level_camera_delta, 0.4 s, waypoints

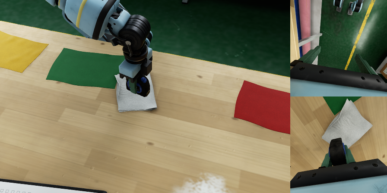R -37 718 634, 0 100 -1, 51 1 86, 32. L 241 564 1154, 0 100 0, 29 0 96, 110. Camera 802, -1 77 63, 100 2 0

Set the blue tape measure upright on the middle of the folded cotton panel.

R487548548502501499468 L500500500
